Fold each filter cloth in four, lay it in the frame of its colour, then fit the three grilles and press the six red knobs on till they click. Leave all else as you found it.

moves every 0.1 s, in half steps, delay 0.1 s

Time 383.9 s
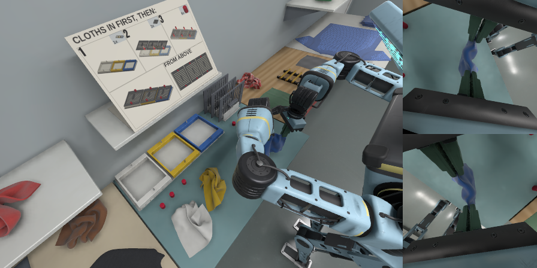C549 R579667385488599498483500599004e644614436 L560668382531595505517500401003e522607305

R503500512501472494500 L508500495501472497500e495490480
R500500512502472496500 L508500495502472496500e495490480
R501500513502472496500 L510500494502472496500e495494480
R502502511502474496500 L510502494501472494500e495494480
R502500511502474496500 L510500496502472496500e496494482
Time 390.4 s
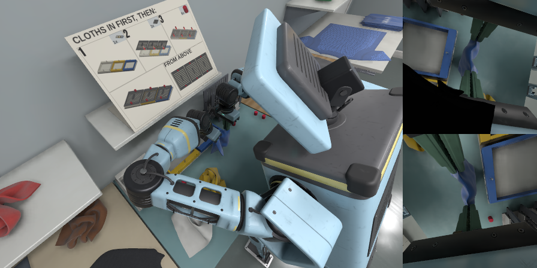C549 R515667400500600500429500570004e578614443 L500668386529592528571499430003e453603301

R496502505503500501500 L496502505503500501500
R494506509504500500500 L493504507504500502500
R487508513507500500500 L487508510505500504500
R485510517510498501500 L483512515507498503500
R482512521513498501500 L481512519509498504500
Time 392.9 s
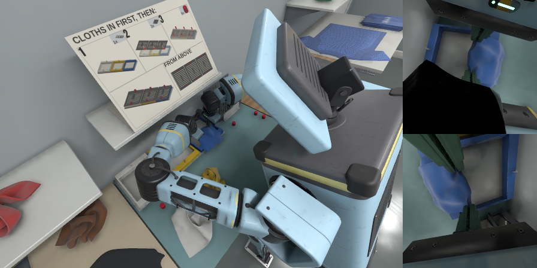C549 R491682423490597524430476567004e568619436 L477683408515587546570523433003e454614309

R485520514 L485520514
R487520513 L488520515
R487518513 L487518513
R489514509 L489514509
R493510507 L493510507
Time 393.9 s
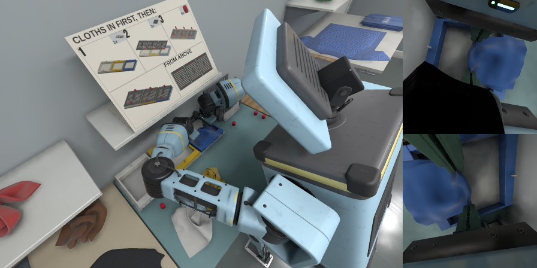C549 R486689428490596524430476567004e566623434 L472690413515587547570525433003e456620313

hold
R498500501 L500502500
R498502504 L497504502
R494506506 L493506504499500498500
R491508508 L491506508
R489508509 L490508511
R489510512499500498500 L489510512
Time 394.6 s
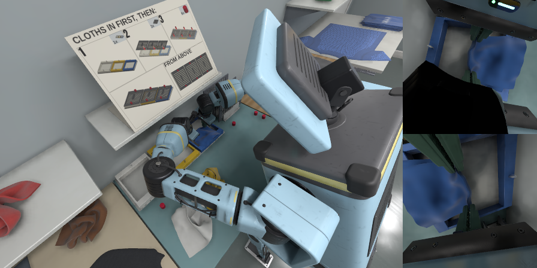C549 R484690430490597524430476567004e564624433 L470691415515587546570524432003e457622315

R488512515 L487510513
R485512514 L485512514499500498500
R485510514 L485512514
R487508513500500500500 L485508514
R485506514499500498500 L485506514499500498500
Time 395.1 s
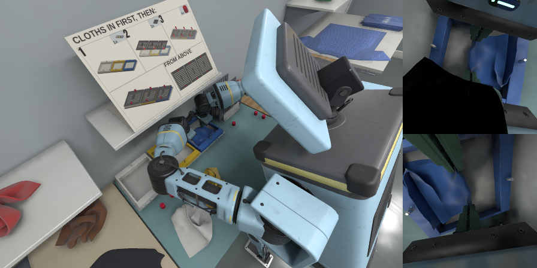C549 R481693433491597523430477568004e562626430 L466694418516587546570522432003e458625318

R485504514 L485506514e510504520
R483506515 L483506515
R483506515499500498500 L485502517498500501500
R485504514 L485504514497500499500
R485502514 L486504516
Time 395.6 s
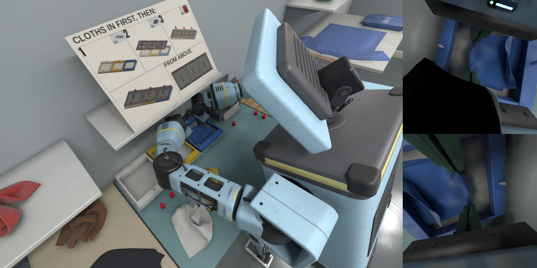C549 R477694438493597522430480568004e557628424 L462696422517588544570520432003e462627324

R487504513500500500500 L487504513499498498500
R490504511 L490502511
R493502507 L493502507
R495500503500500500500 L496502505
hold
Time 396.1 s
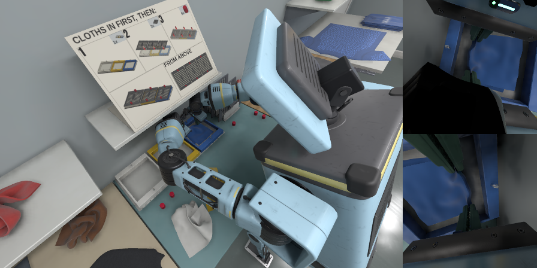C549 R474695440493597522430480568004e554629420 L460696425518588543571519432003e464629327

hold
hold
R501500502499500498514 L500500500499502498514
R498500501499500498512 L500500500499502498513
L500500500500500500500
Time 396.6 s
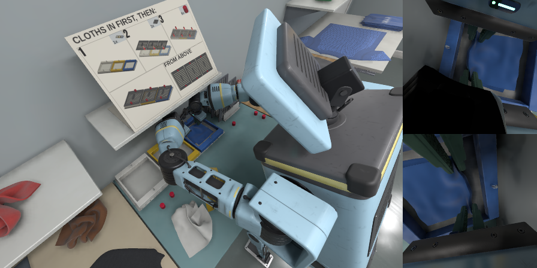C549 R474695440494598521430481568017e553629419 L460696425519588543570518431015e464629327

R500500500
hold
hold
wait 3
L498500501
R499498503 L497498502
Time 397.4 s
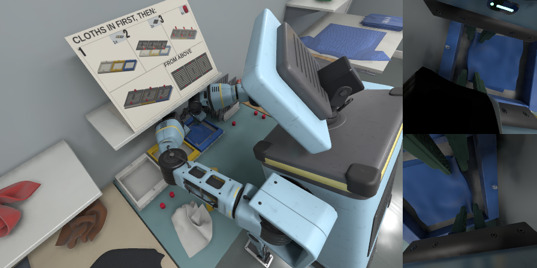C549 R474695440494598521429481568016e553629418 L459696425518588543570519432016e464629327

R496496505501500502500 L497496502
R494494506 L493494504503500501500
R495494508501500502500 L490492506
R494490509 L490490506501500502500
R494488509501500502500 L493486507502500503500
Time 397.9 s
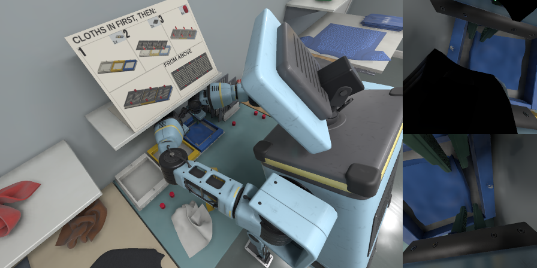C549 R473693442493597522430480568016e552629417 L457695426518588544570520432016e465629328

R494486506502500503500 L494484506
R496484505502500503500 L493484504504500502500
R496484505502500503500 L496484505
R497486502 L497486502501500502500
R497490502501500502500 L497490502501500502500
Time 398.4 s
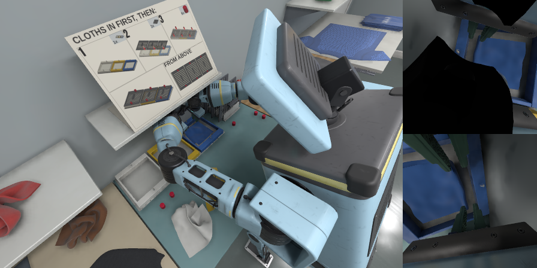C549 R472689443490597523430477568016e553627418 L456690427516587546570523432016e464627328

R499492503 L497492502
R499496503 L498496501501500502500
hold
L500500500
hold
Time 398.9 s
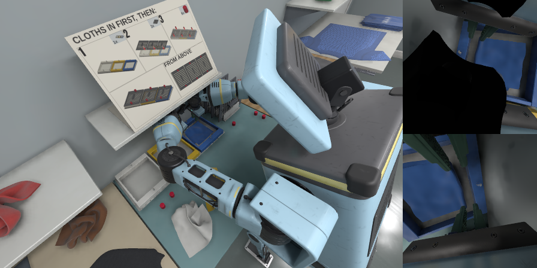C549 R471688444490597524430476568016e553626418 L456689428515587547570524432016e464626328

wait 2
R502500499 L502500499
R502498496503500501500 L503498498
R507494493504500502500 L508494490502498503500
R516490488505500504504e527482540 L515490483505498504504e480478472
R526486477506500506500 L524486474506500506500
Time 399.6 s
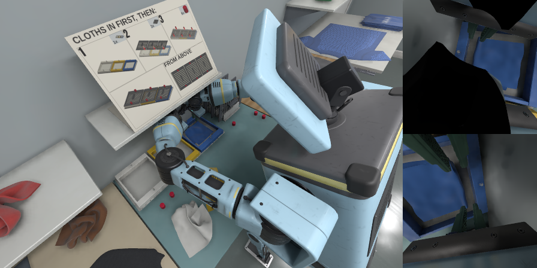C549 R472688442489596526431474567016e554626421 L457688426513587548570526433016e463625326

R535484469506500506500 L531484467506500506500
R541484463505500504503 L537486461503500505500
R543488459502500503505 L539488457500500504505
R545492458 L540492454e484470463
R545492458499500498503e525484522 L541494453498500501503e488470465
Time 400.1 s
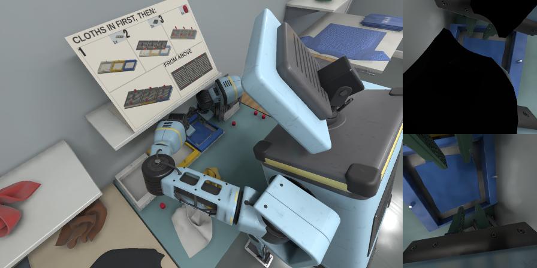C549 R483684433484594530432467566025e565621433 L466684416509586551568532434025e456618315

R544494456e519484516 L540496451
R542494455499500498503 L539494452496498500500
R545496458496500498500 L537496449493498500500
R543490459493498497503 L534490448491498501506
R544488461492498495500 L529490444488498503500
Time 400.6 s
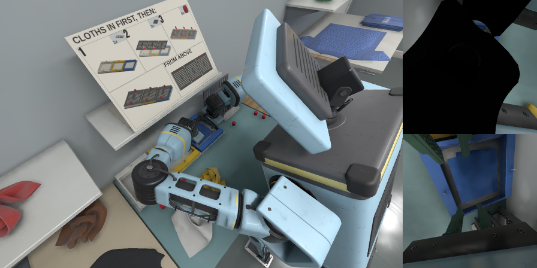C549 R495682421485595529432469566034e571618439 L477683403508587548569530434034e453612306

R544488461490500495503 L525486442483498503503e499468484
R543486464489500493500 L520486441479496501500e500468486
R542484465487498494503 L520484441479496501503e501472487
R540482466487498494500e519490512 L517482440478498502500e502470485
R540482466486500492500e515490509 L513480438476498503500
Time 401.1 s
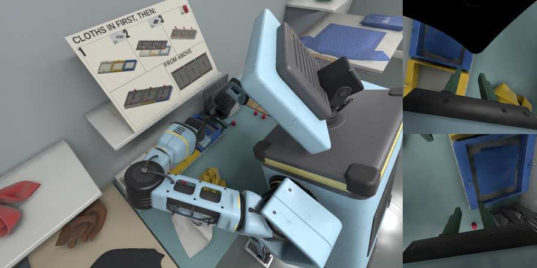C549 R507678411489598519429479568040e577616442 L483679387505594533570521432040e453604300

R538474470486500492500 L509476438475496501500
R537474472485500491500 L507474439473498503500
R532470475485500491500 L501468445472500504500
R528472478486500490500 L499470449473498503500
R520476483490500492500 L498476459478498502500
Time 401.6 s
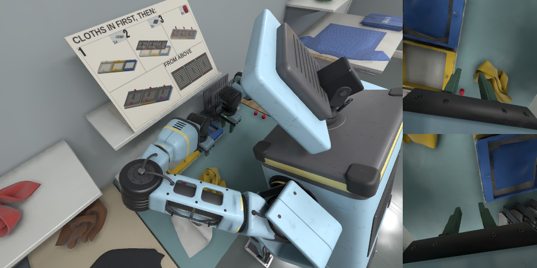C549 R517670403497600504428495569040e581614445 L485671369501600508572505431040e454595296

R514484489492500495500 L498482471484500501500e506478499
R508492495495500496500 L499490484491500501500e505488504
R503496498 Le502496503
hold
L499502498
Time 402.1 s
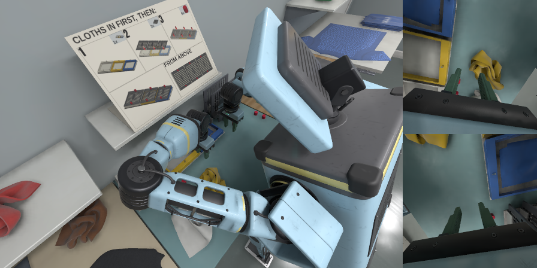C549 R519667401500600501428500570040e582612445 L485668365500600501572500431040e455593296

R500498500
hold
hold
hold
B497501500
B489506500
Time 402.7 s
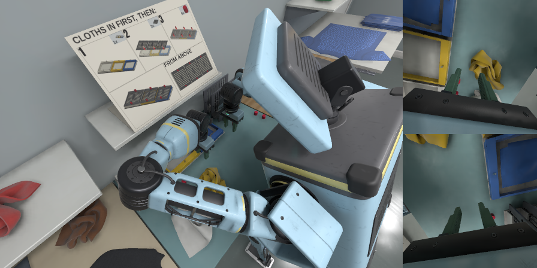C549 R519667401500600501428500570040e582613445 L485668365500600501572500431040e455593296

B478513500
L503498493500500500500 B466519501
B457524501
B450528501
B447530501
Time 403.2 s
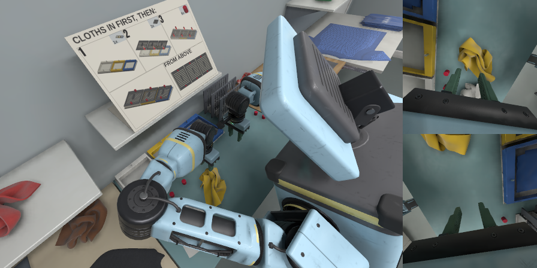C549 R524667383500600501428500569040e586613430 L490668347500600500572500431040e459593281

B446530501
B448529501
B452527501
B459523500
B468518500
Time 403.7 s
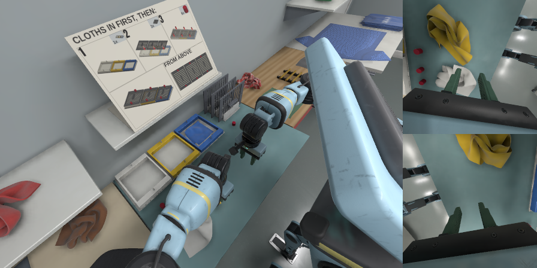C549 R533667351500600501428499569040e595613399 L499668315500600500572500431040e469593249

B479512500
B491505500
hold
hold
hold
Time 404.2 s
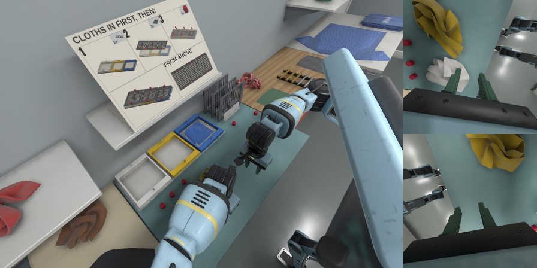C549 R536667344500600501428500569040e598613388 L501668308500600500572500431040e472593238

hold
hold
hold
hold
hold
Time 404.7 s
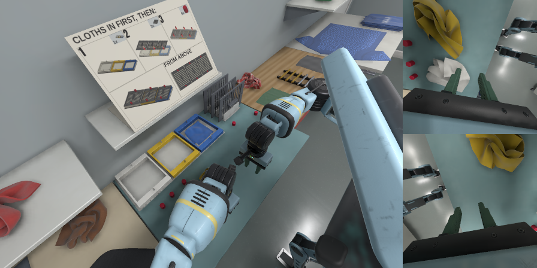C549 R536667343500600501428500569040e598613388 L501668307500600500572500431040e472593238

R499500498500502500500 L496500498
R495500496500508500500 L490498495
R491502496500514500500 L480498491
R487504494500520500500 L468498487
R482504490500528500500 L459498483500500500497
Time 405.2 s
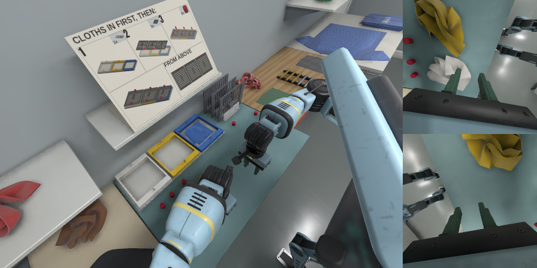C549 R534668343500600501433500574040e597613387 L498668306500600500572500431040e471593236

R480504487500532500500 L452496483500500500497
R478506488500534500497 L451496481
R478506488500534500500 L450498480e497504464
R479506489500536500500 L447496479e498504466
R478504488501534502500 L450496480500502500500e498506471
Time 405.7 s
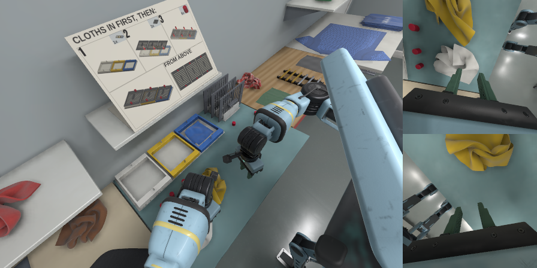C549 R529669339501600500459500591037e592614384 L485667301500600500572500431037e470595227

R476504489501534502500 L450496480e499504472
R478506488500534500500 L450498480
R478506488500536500497 L449496482500500500497
R477506486500534500497 L455496485
R475508487500534500500 L459498488
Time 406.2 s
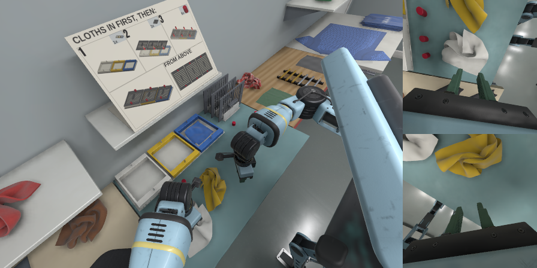C549 R522671336500600500495500600034e585615379 L470666295500600500572500430034e470597218

R474510485500534500500e479498482 L464500492
R473510484500534500500 L468500494
R473508484501534502500 L472500496
R472510485501536502500 L472500496
R472510485500536500500 L475498497
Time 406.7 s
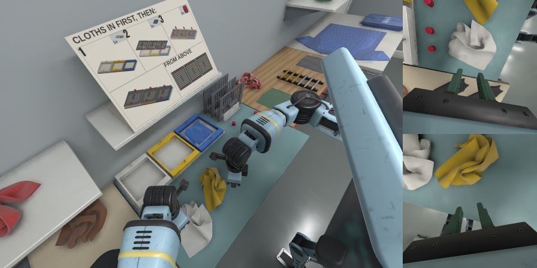C549 R515673332500600500525500597034e580615375 L462666293500600500572500430034e469599217

R472512482500534500497 L475498497
R472510482500534500497 L473500498
R472510485501534502500 L473502498e501496502
R472510485501534502500 L473500498
R473512484500534500500 L473498498
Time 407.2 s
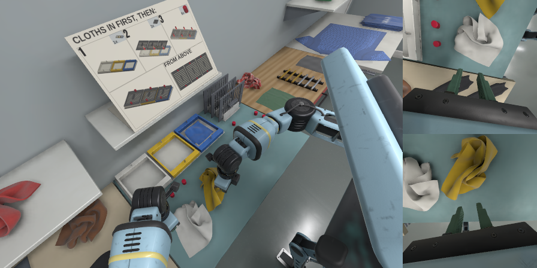C549 R508676327500600500555500584031e574617368 L454666292500600500572500430034e469599217

R473512484500534500500 L476500499
R473512484501534502500e481502474 L478500499
R474516485501534502500e481502474 L482500502
R475518487500534500500 L483500503
R478522488500536500500 L487500506
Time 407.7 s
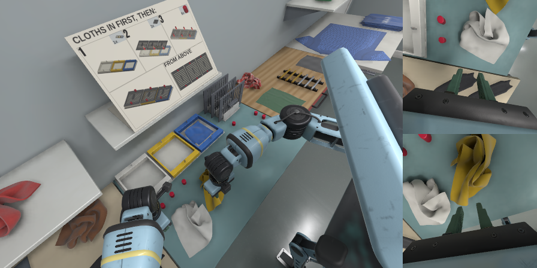C549 R500680323501600500581499559031e567620359 L448666292500600500572500430034e469600219

R479522489501536502500 L491500508
R479524489501534502500 L494500509
R478524488500534500500 L493500507
R480524487500532500500 L493500507
R482522490501530502500 L493500507
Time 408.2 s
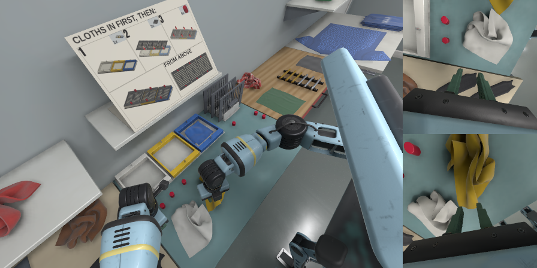C549 R495686320501600500595499532031e564623353 L446666294500600500572500430034e469600221

R487516494501524502500 L494500506
R490510495500516500500 L498500504
R493506497500508500500 L498500501
hold
hold
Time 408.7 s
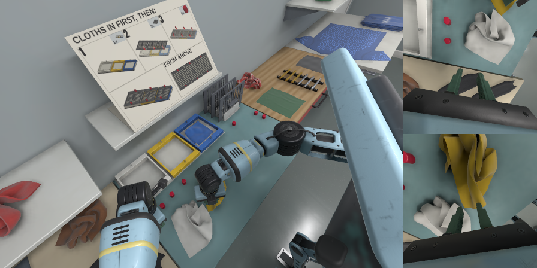C549 R492689318500600500599500516031e562626348 L445666295500600500572500430034e469600222

hold
R500502500
hold
R499508498498498501500
R496514498498496501500
R493520497500494500500
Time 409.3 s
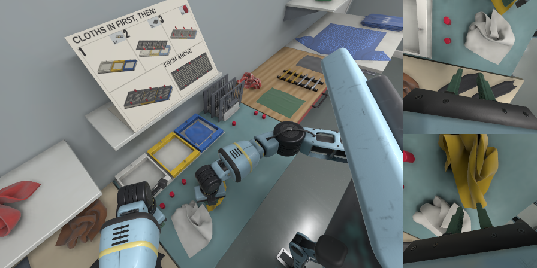C549 R492691318500600500599500517031e562626348 L445666295500600500572500430034e469600222

R492524495500492500500e495506484
R495526496500494500500
R496524498
R499524498500498500500
R500520500
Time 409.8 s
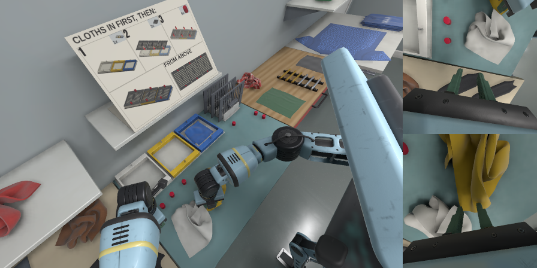C549 R490698317500600500598500522031e561630344 L445666295500600500572500430034e469600222

R500516500
R500512500
hold
R500502500
hold
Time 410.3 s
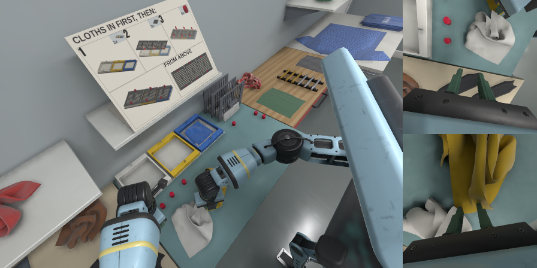C549 R490701317500600500598500522031e561632344 L445666295500600500572500430034e469600222

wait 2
R500502500
R500504500
R500504500
R500504500
R500504500
R500504500
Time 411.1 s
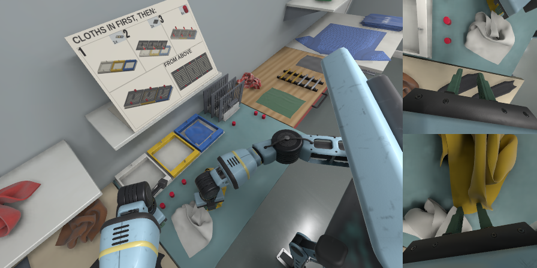C549 R490702317500600500598500522031e561632344 L445666295500600500572500430034e469600222

R500504500
R500504500
R500504500
hold
R500504500500500500500
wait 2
R500504500500500500494
hold
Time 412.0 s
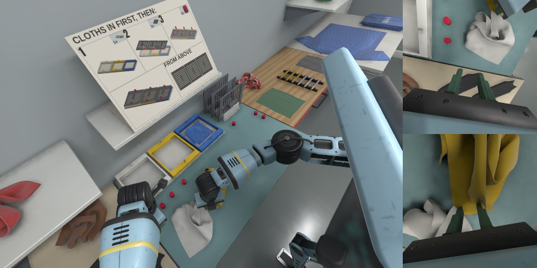C549 R490702317499600500598501522031e561633344 L445666295500600500572500430034e469600222

hold
R501502502
R501502502502500499495
R501504502
R501504502499500498495
